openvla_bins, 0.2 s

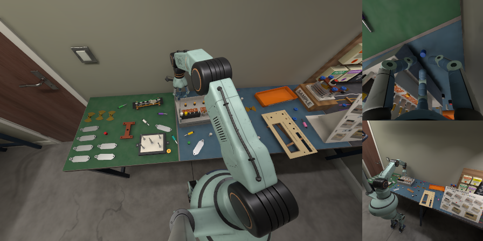R 0 -175 846, 7 63 78, 76 -53 37, 28, tips 0 -22 147, 19 11 147, -19 11 146. Base. Head -5 60. Camera 713, 0 -50 -87

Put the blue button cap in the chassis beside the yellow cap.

128 132 136 128 128 128 50 128 128 128 128 128 128 128 128 128 128 128 128 128 128
